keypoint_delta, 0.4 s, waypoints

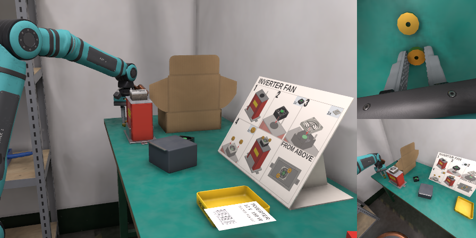R -237 394 1500, 0 100 0, -99 0 12, 24. Camera 411, 0 25 97, 100 0 0

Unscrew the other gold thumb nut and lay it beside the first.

R502502500488500501512500499
